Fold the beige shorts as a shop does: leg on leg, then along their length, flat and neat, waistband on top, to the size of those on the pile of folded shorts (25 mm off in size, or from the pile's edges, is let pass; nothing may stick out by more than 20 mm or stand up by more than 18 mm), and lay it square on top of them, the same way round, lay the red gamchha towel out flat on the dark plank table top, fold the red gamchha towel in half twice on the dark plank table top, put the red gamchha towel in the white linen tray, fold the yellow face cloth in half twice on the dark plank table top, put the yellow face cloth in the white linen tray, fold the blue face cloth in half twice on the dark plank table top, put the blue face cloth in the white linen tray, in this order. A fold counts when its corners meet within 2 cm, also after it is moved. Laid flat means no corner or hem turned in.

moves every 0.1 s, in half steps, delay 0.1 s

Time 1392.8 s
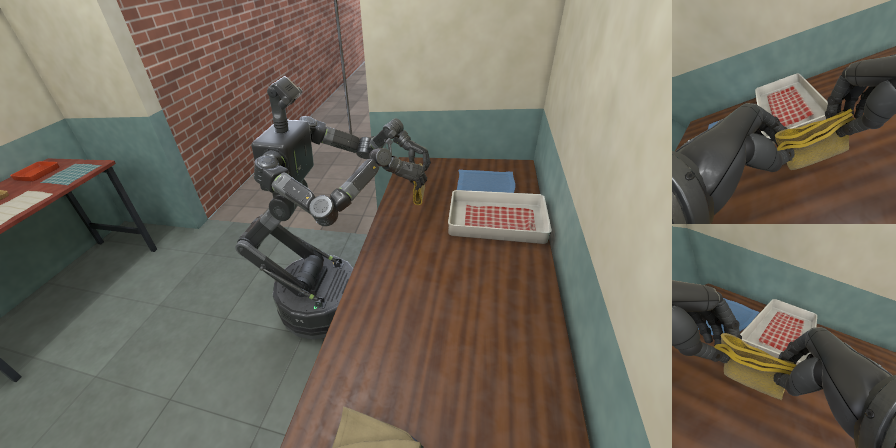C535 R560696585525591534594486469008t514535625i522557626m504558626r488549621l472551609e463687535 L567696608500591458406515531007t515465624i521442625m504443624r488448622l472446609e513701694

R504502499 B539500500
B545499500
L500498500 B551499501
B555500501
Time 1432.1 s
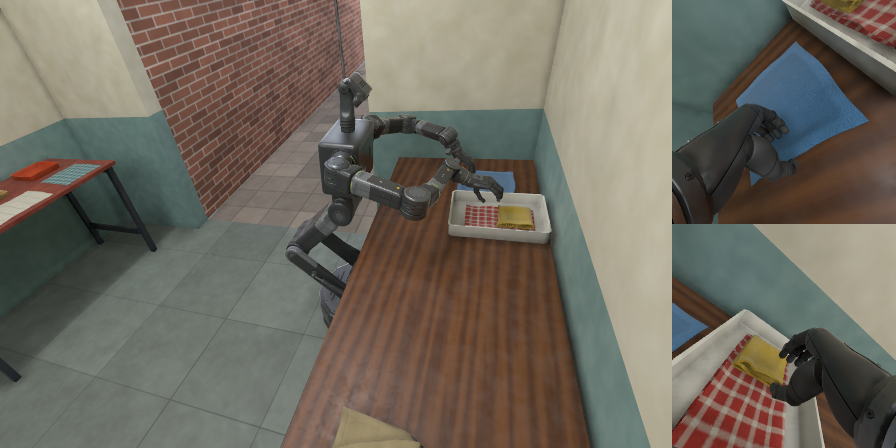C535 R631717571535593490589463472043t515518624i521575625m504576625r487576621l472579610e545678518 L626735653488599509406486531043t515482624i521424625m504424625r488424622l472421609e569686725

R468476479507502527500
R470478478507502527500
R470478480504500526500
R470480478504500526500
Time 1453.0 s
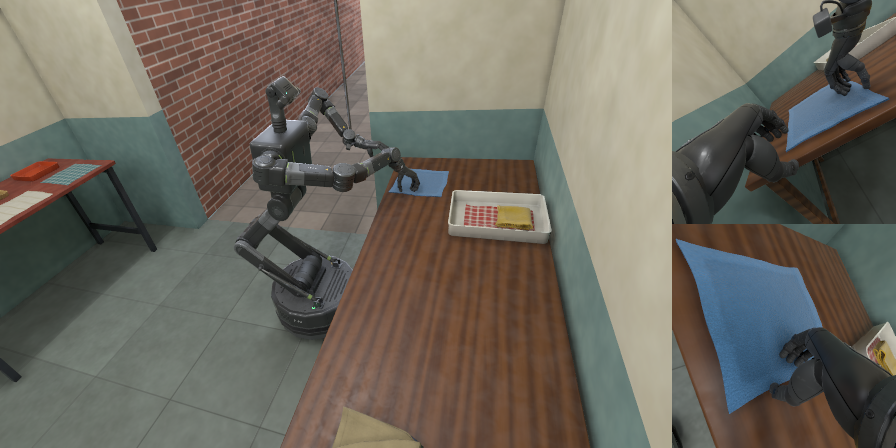C535 R556740647489599491595513529043t515518624i521576625m504575625r487576621l472579610e482683589 L533725705546587480418550527046t515484624i521423625m504422625r488422622l473420609e452652773

hold
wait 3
R497500497
R492500488
R486500477
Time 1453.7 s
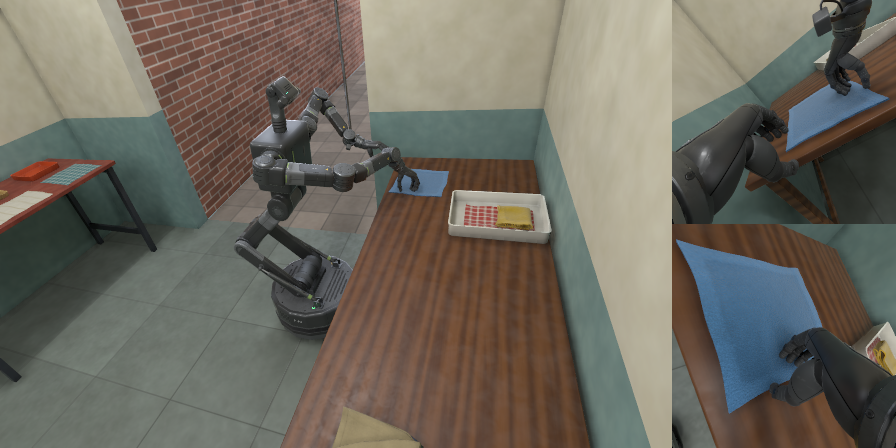C535 R556740647488599491595514529043t515518624i521576626m504575625r487576621l472579610e482683589 L533725705546587479418550527046t515484624i521423625m504422625r488422622l473420609e452652773

R480500464498498501500
R477498455
R475498449
R474496447
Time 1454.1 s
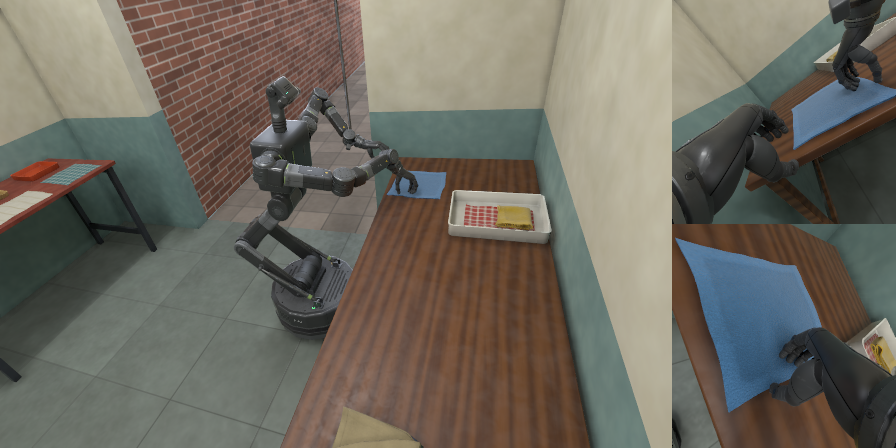C535 R553740640489599490594514530043t515518624i521575626m504576625r487576621l472579610e482684581 L533725705546587479418550527046t515484624i521423625m504422625r488422622l473420609e452652773

R475496449500498500500
R474496452i500500499
R474496452
R474496452501498502500
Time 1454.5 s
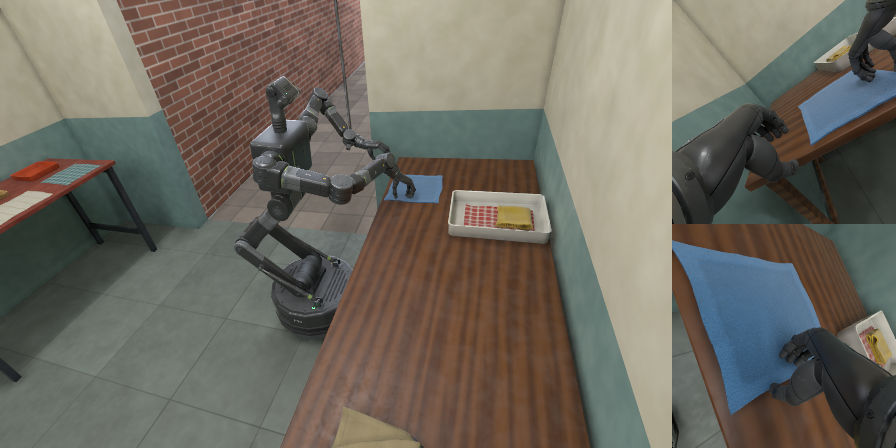C535 R548740631489599490594514531043t515518624i521575625m504576625r487576621l472579610e479685568 L533725705546587479418550527046t515484624i521423625m504422625r488422622l473420609e452652773

R476496451
R476500451
R474500452500498500500
R474500452
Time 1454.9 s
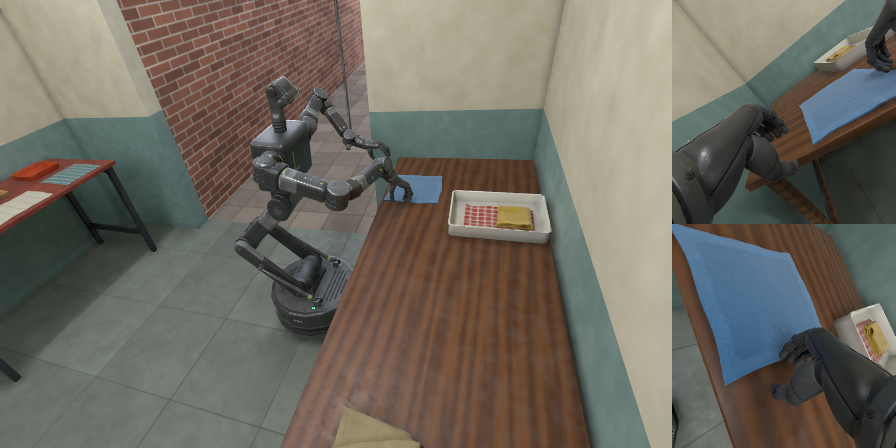C535 R543740621489599490594514532043t515518624i521575625m504576625r487576621l472579610e476686558 L533725705546587479418550527046t515484624i521423625m504422625r488422622l473420609e452652773

R474498452
R476500451
R476500451500498500500
R476502451
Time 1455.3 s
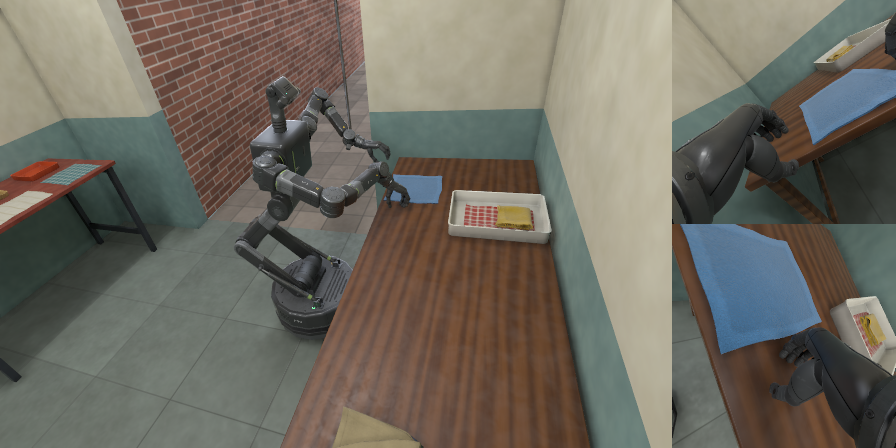C535 R538740612489599490594514532043t515518624i521575625m504576625r487576621l472579610e471687549 L533725705546587479418550527046t515484624i521423625m504422625r488422622l473420609e452652773

R474500452
R474498452501498502500
R474498452
R476502453
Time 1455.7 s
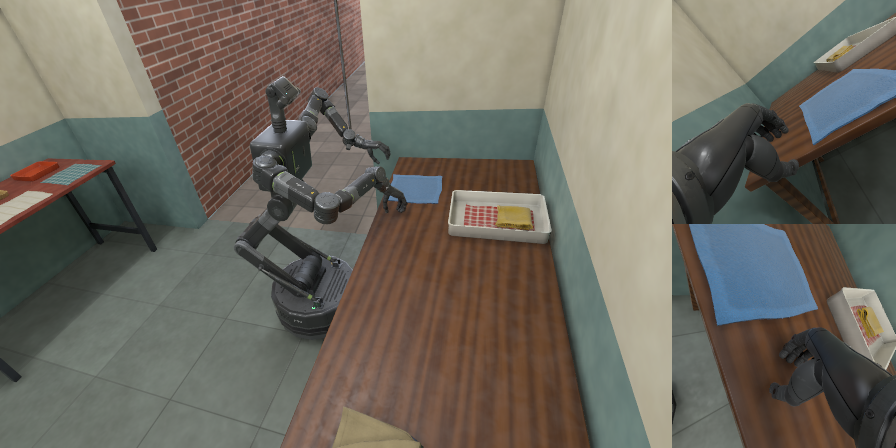C535 R533740603489599490593514534043t515518624i521575625m504576625r487576621l472579610e465687540 L533725705546587479418550527046t515484624i521423625m504422625r488422622l473420609e452652773

R479504463
R484502471500498500500
hold
Ri500500501
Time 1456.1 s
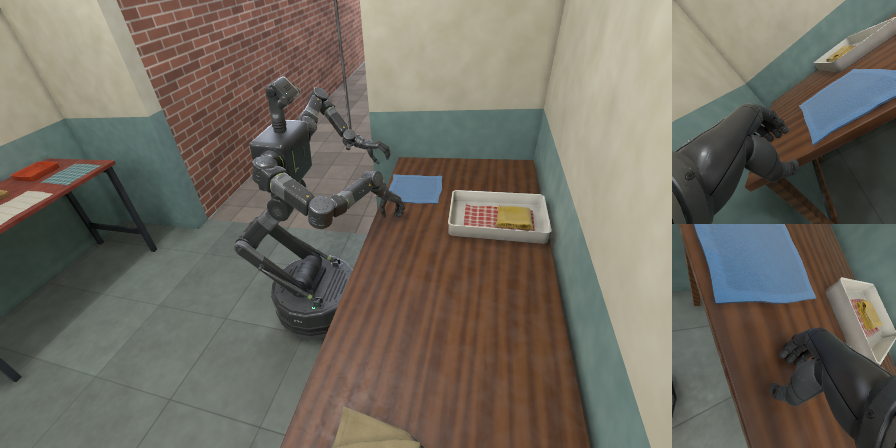C535 R530741596489599490593514534043t515518624i521575625m504576625r487576621l472579610e460688534 L533725705546587479418550527046t515484624i521423625m504422625r488422622l473420609e452652773

R499498498
hold
Ri500501500
R501492502
R506478511
R513468527
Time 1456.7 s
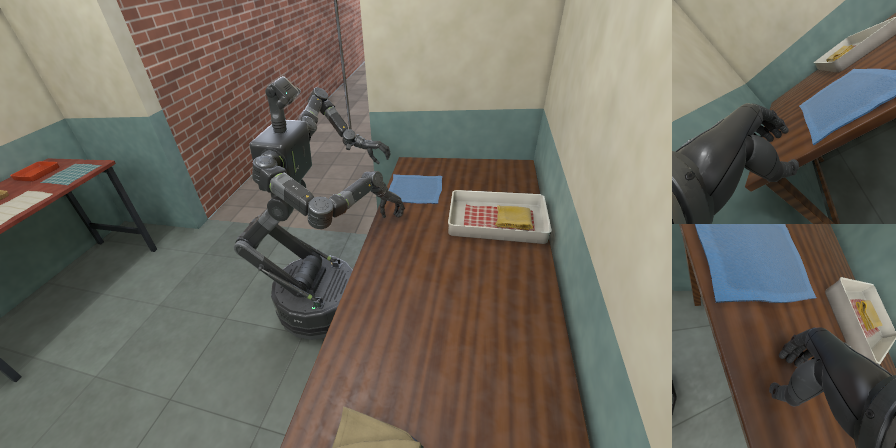C535 R530740596489599490593514535043t515518624i521576625m504576625r487576621l472579610e459687534 L533725705546587480418550527046t515484624i521423625m504422625r488422622l473420609e452652773

R520470542500502500500
R526480553500504500500
R534486558499508498500
R535492562499512498500
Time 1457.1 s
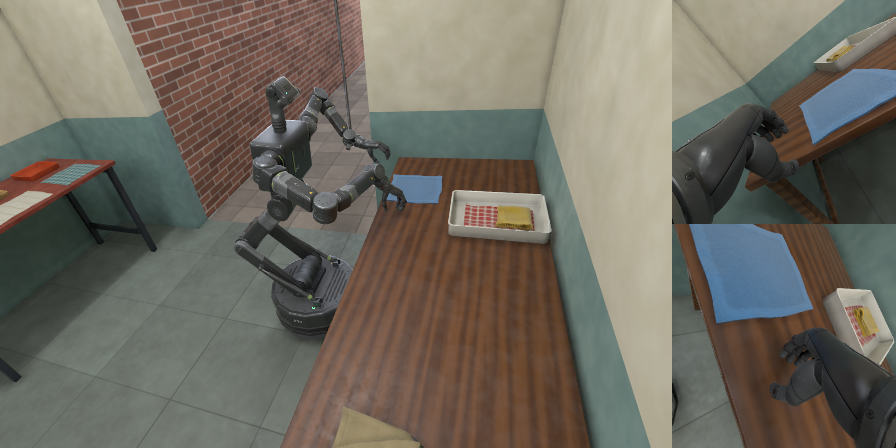C535 R534735603488599490593514533043t515518624i521576625m504576625r487576621l472579610e465686540 L533725705546587480418550527046t515484624i521423625m504422625r488422622l473420609e452652773

R536496566500516500500e544494570
R537498568500516500500e543492574
R538496570500512500500e538492576
R536498570501508497500e534496577
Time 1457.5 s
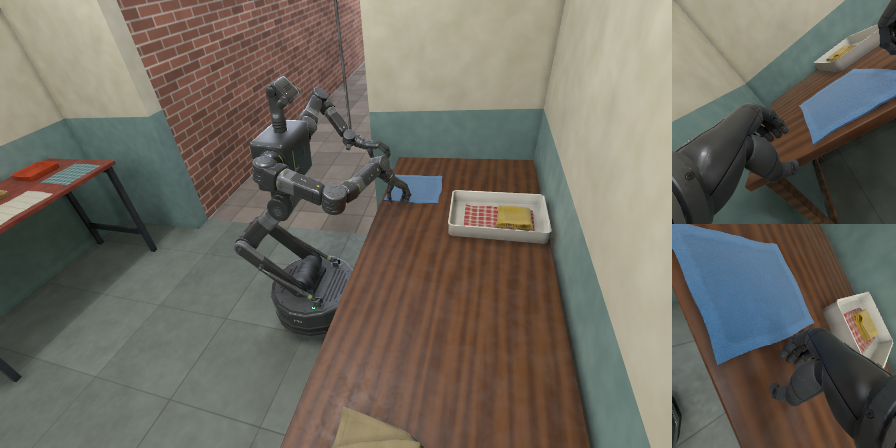C535 R541735616487599491596515524043t515518624i521576625m504576625r487576621l472579610e474685553 L533725705546587480418550527046t515484624i521423625m504422625r488422622l473420609e452652773

R534502567501506497500
R527510556
R519512544e516496554
R509510527e511490532
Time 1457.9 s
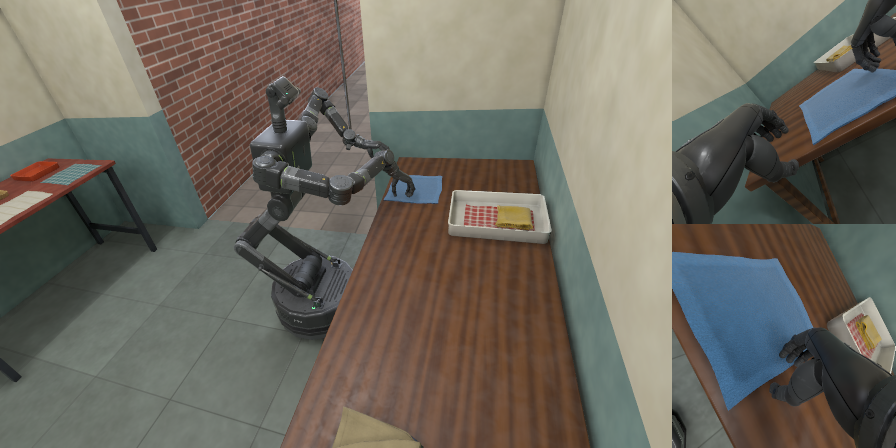C535 R548735630487599492597514520043t515518624i521576625m504576625r487576621l472579610e479684567 L533725705546587480418550527046t515484624i521423625m504422625r488422622l473420609e452652773

R503502510
hold
hold
hold
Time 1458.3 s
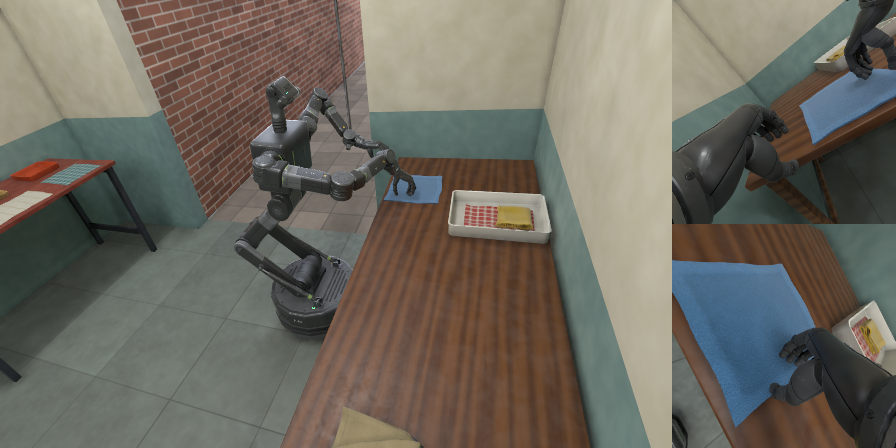C535 R549737633488599492597514520043t515518624i521576625m504576625r487576621l472579610e480683571 L533725705546587480418550527046t515484624i521423625m504422625r488422622l473420609e452652773

hold
R497500499
R497502499
R497504499
R500506500
